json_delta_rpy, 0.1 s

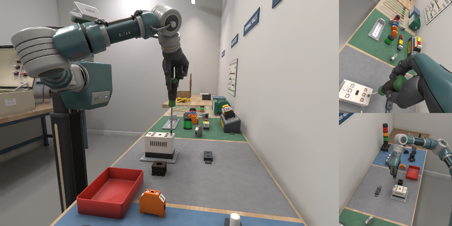R 514 -122 265, -2 4 -100, 3 100 3, 24, tips 15 26 124, 24 63 125, 7 66 125, -10 43 56, -22 42 51. Base. Camera 713 -770 302, -30 94 -19, 95 30 0

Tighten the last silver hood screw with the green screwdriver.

{"arm": {"position": {"x": 0.4, "y": -0.4, "z": 0.2}, "rotation": {"roll": -0.1, "pitch": -0.4, "yaw": -11.0}, "grip": 0.09}}
